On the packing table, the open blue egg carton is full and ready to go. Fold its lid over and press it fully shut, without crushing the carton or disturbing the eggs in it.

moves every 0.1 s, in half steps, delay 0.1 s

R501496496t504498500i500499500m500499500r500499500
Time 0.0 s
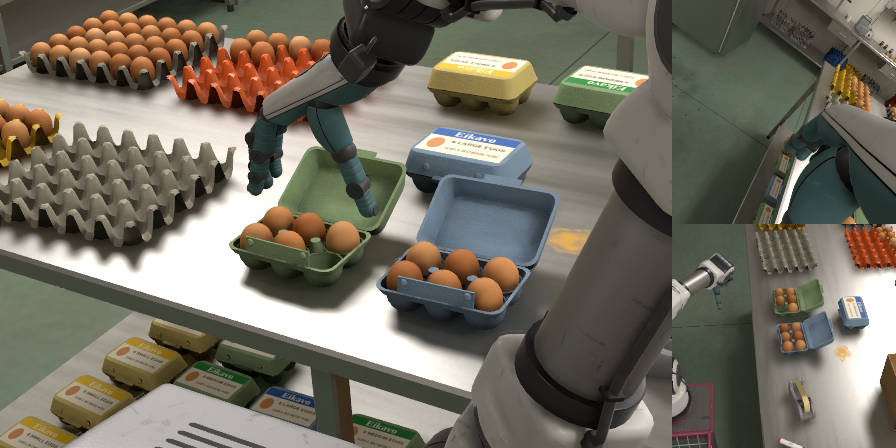C528 R486611475500600500415500553096t515488623i521606624m504606625r487607622e551544378

Rt518487494m500485501r500490501
Rt517481491i501486504m500483501r499483503
Rt516483490i502483504m499486502r497483502
Rt514490492i502483503m498490503r497483501
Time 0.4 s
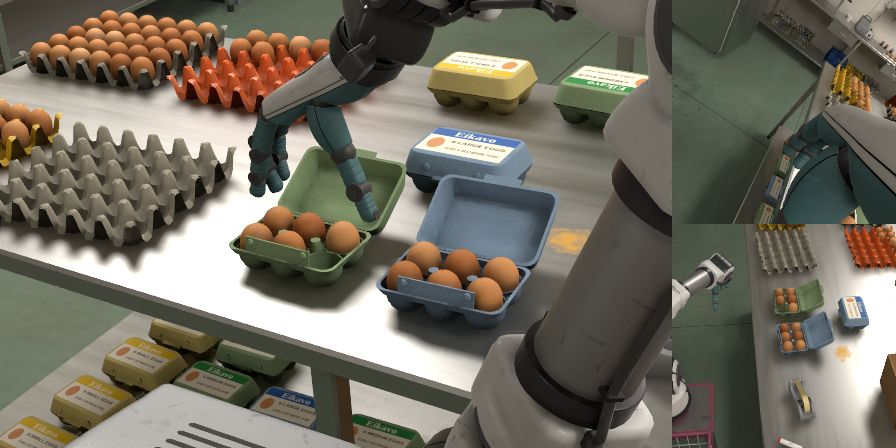C528 R486611475500600499415501553096t533474617i522594628m504591627r486591624e551544378

Rt516494493i501482502m499491503r498484500
Rt516498494i500483500m500489501r500486500
Rt517499494i499483499m501487500r501488500
Rt515499493i498483498m501487499r502488499
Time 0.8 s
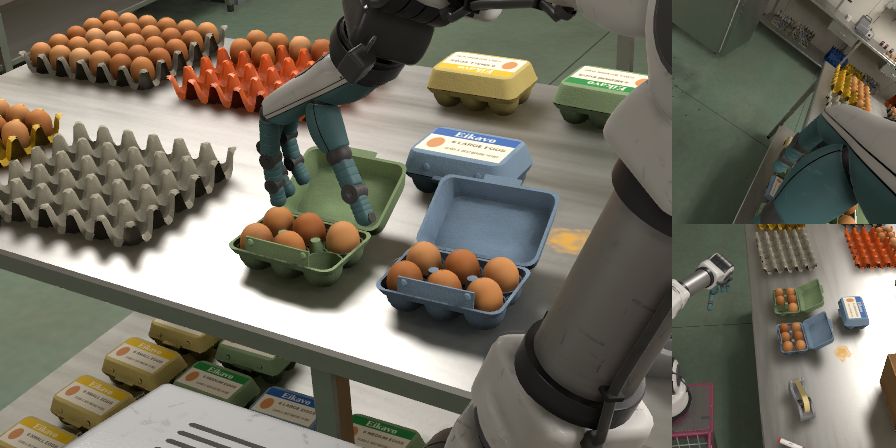C528 R486611475500600499415501553090t553470610i523572629m503578629r485573624e551544378

Rt514499493i499486498m500487499r502488499
Rt515497489i499487497m500487498r502488498
Rt515499490m500488498r501489498
Rt514500489m501489497
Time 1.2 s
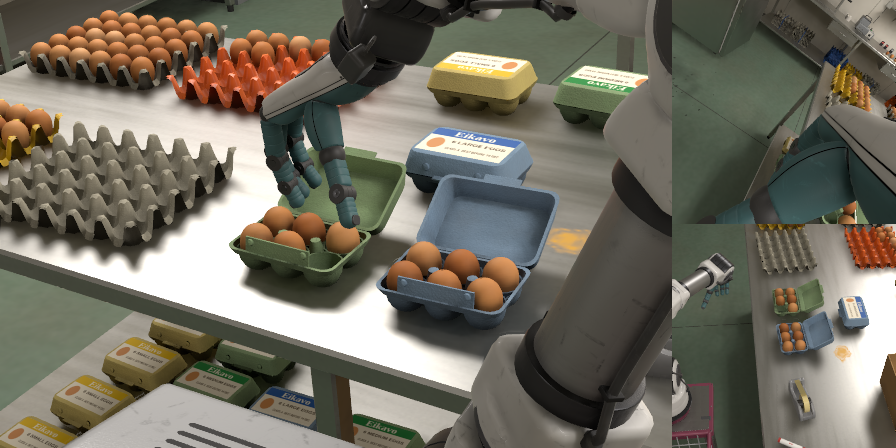C528 R486611475500600499415501553071t573473601i521556625m503562627r487559622e551544378

Rt513501489
Rt512499488
hold
R502494494t509502492
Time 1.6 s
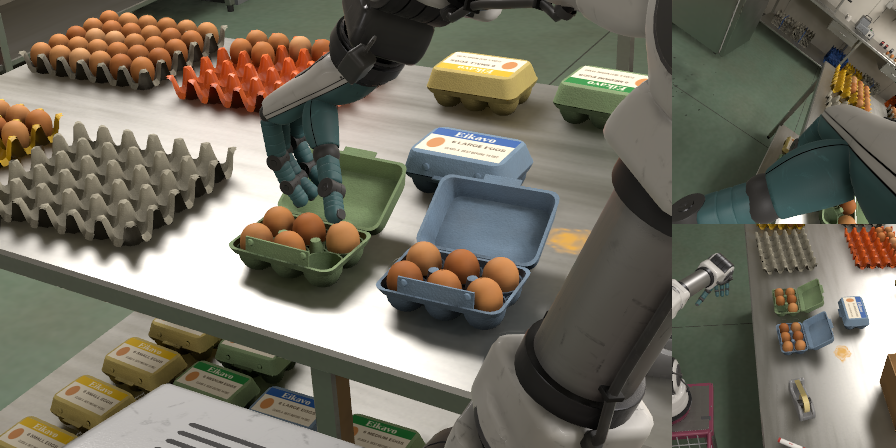C528 R486611475500600499415501553065t589475589i521555625m504555625r487555621e551544378

Rt511504488
Rt512504486
Rt510504487
Rt507503491
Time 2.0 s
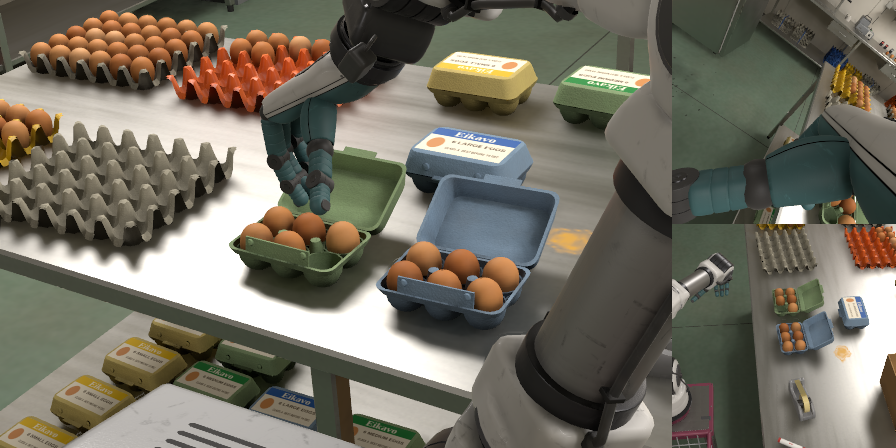C528 R486611475500600499416501553060t602480574i521555625m504555625r487555621e551544378

R504498498t506504491
R512498514500508500500t506504491
R523498536498518499500t506504490
R533502556497526500500
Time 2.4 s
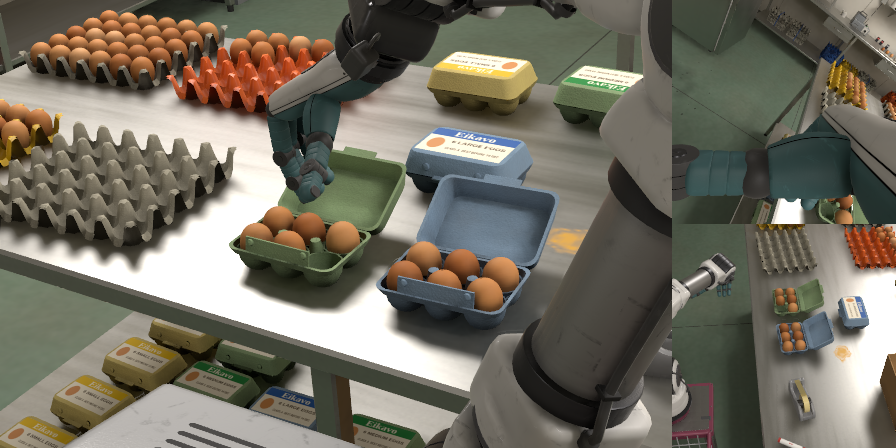C528 R489611479500600499419501559055t610485563i521555625m504555625r487555621e548543379

R543504570497532500500t505504492
R548504574496534499500t505504491
R550506578496536499500t505505489
R548508577497536498500t505505485
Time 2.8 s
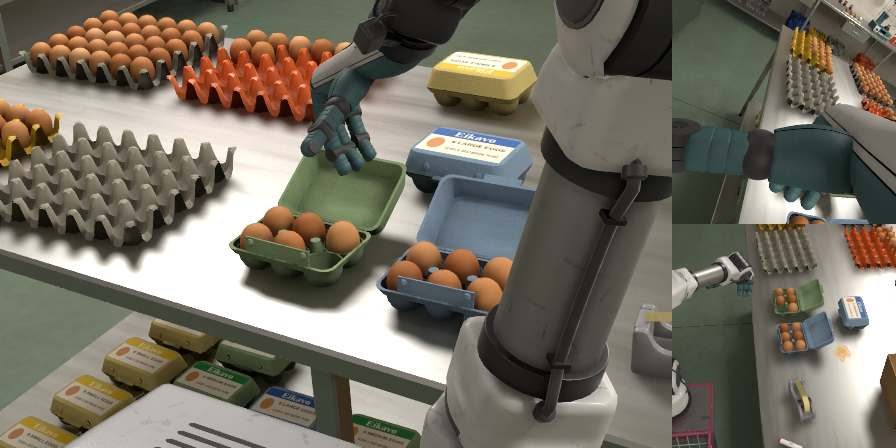C528 R499613496499600495437504577047t617493554i521555625m504555625r487555621e536538388

R547508576498536499500t504505484
R547512576498536499500t504506484
R547514576496534499500t502505488
R545514577496536499500
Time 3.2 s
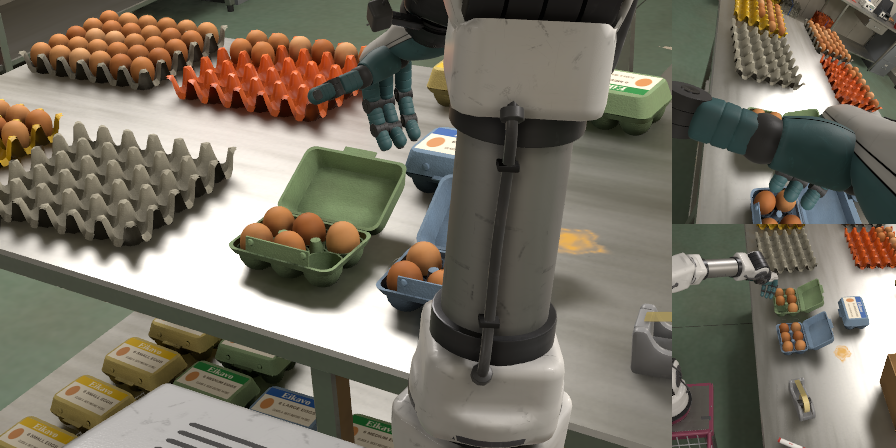C528 R509616514498600492460507591039t622501535i521555625m504555625r487555621e519535403

R545516574498536499500
R548520574498536499500t500500499
R547522576497534498500
R547524576496534499500
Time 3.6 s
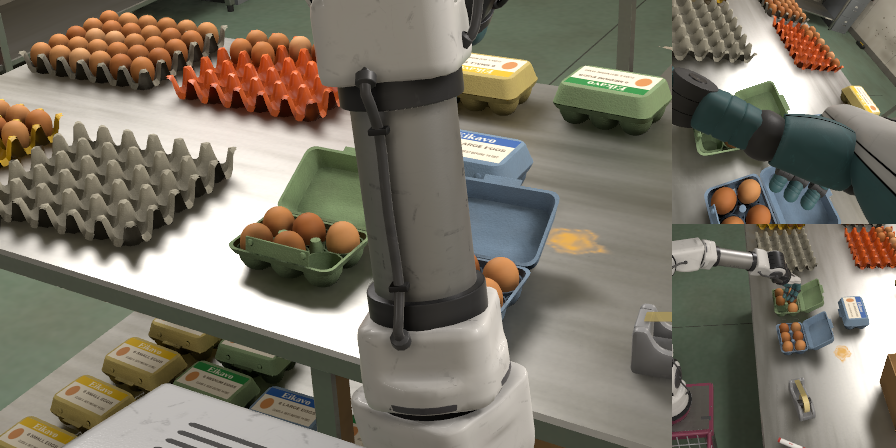C528 R518621531496599489485510598039t622501531i521555625m504555625r487555621e500539422

R545526574496536499500
R545528572497536498500
R543530570498536499500
R543534570498536499500
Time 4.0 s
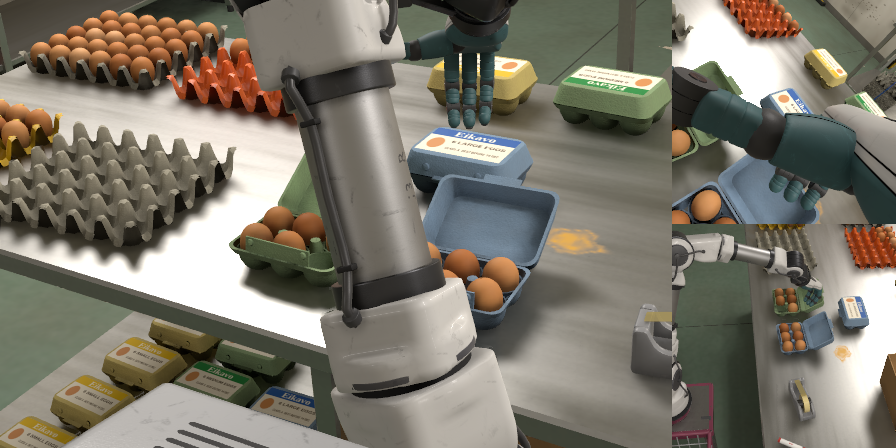C528 R528628548493599487513514598039t622501531i521555625m504555625r487555621e489548444

R543538568497534498500
R541542566496534499500
R540544564497534500500
R533540551498530499500e485566573
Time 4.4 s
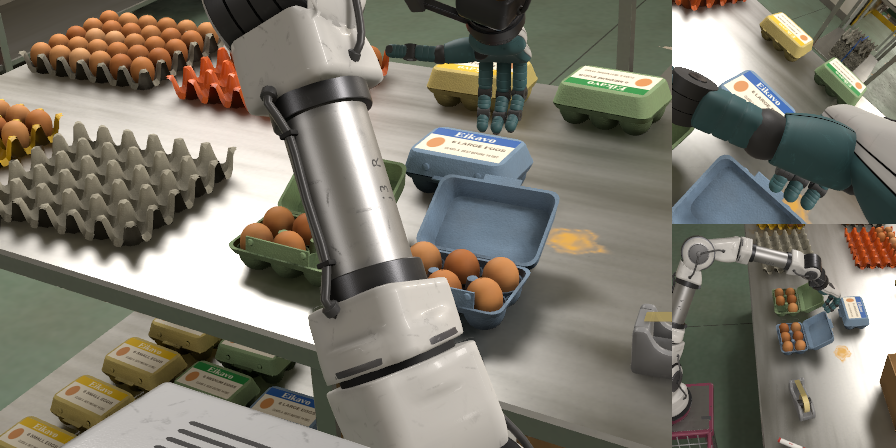C528 R537637563490598486538517591039t622501531i521555625m504555625r487555621e486562464

R525532538498524499500
R512516518
R506502505501504498500
hold
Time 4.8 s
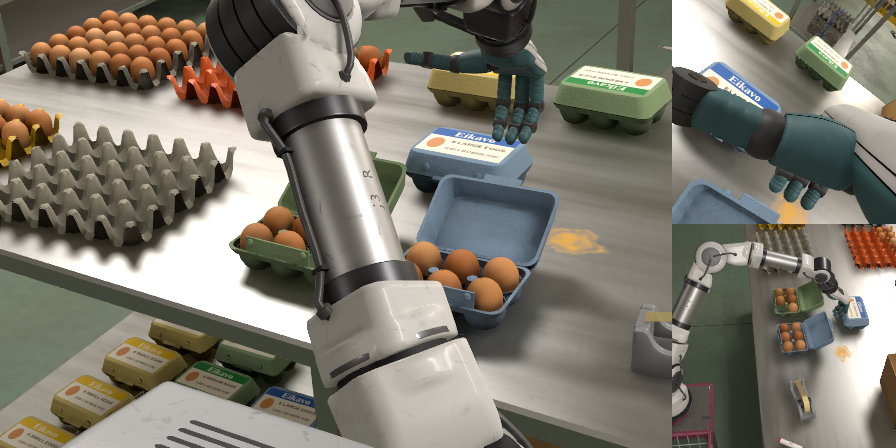C528 R540643569489598486548518586039t622501531i521555625m504555625r487555621e484570471

hold
R501532506502502501500
R502566514
R503582512500502500500
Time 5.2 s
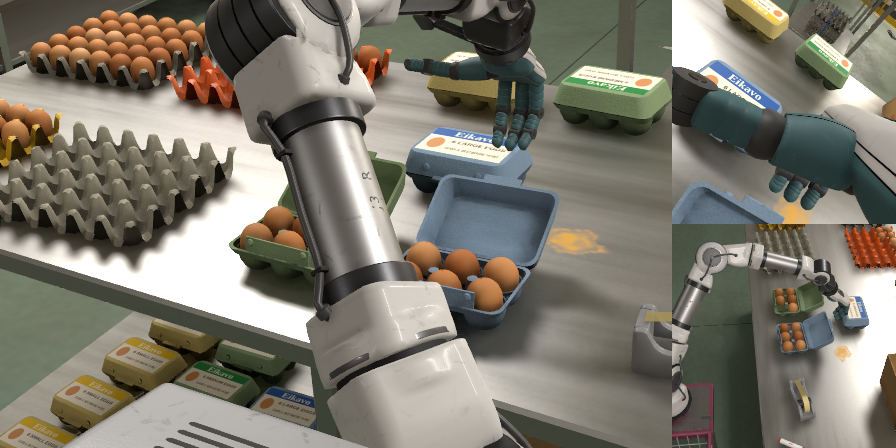C528 R540650571489598486549517586039t622501531i521555625m504555625r487555621e484573474

R502578504
R500578497e495532524
R499572492
R492550484
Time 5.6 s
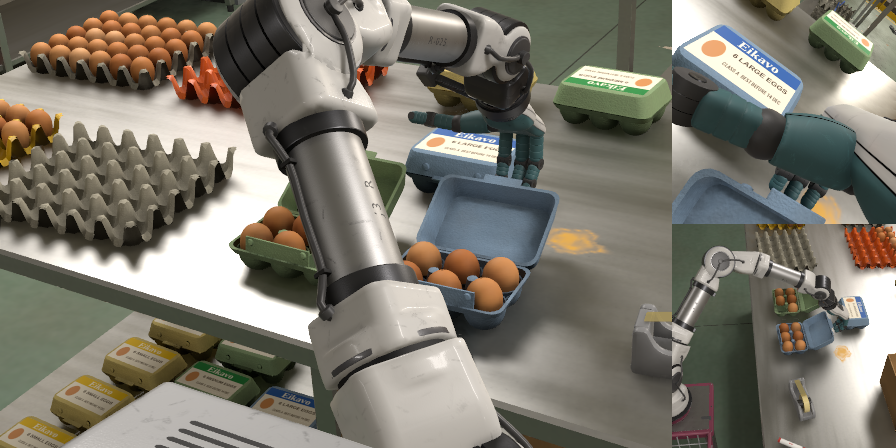C528 R540668571489598486549518585039t622501531i521555625m504555625r487555621e484579479

R489524477
R488496476
R488476476
R491460479
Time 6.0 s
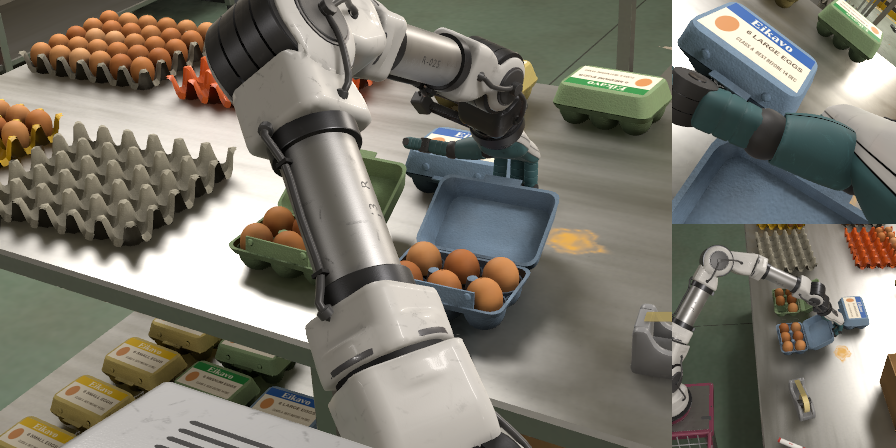C528 R538669567489598487549517585039t622501531i521555625m504555625r487555621e482576476

R491450479
R487440473
R481432464
R476434455e473466451
